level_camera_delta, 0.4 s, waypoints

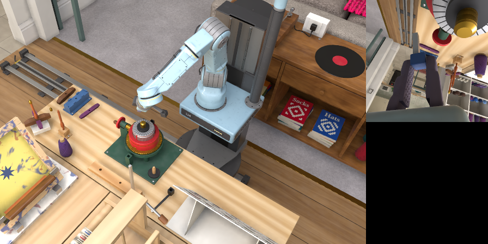R -132 1191 1041, -26 88 40, -18 36 -92, 19. Base. Camera 1423, 3 77 63, 100 -4 0

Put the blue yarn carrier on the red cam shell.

R537518496470539523481 B500499500
